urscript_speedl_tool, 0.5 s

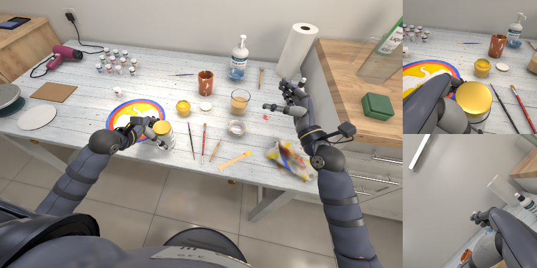R 223 346 398, -79 -7 61, 61 -12 78, 96, tips 15 -12 123, 21 106 124, 4 106 125, -13 107 122, -28 104 102. L -140 520 377, 63 77 13, 21 0 -98, 96, tips 15 9 124, 21 -102 125, 4 -103 125, -12 -104 122, -28 -102 103. Camera 579, 0 81 59, 100 0 0

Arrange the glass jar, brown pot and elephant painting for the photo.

speedl(in_tool([0.000, 0.000, 0.000, 0.00, 0.00, 0.00]), a=5) # right
rq_move(0) # right
set_thumb([0.000, 0.000, 0.000]) # right
set_index([0.000, 0.000, 0.000]) # right
set_middle([0.000, 0.000, 0.000]) # right
set_ring([0.000, 0.000, 0.000]) # right
set_little([0.000, 0.000, 0.000]) # right
speedl(in_tool([0.000, 0.000, 0.000, 0.00, 0.00, 0.00]), a=5) # left
rq_move(100) # left
set_thumb([0.000, -0.034, 0.001]) # left
set_index([0.000, 0.039, 0.001]) # left
set_middle([0.000, 0.034, 0.000]) # left
set_ring([0.000, 0.035, 0.000]) # left
set_little([0.001, 0.031, 0.012]) # left
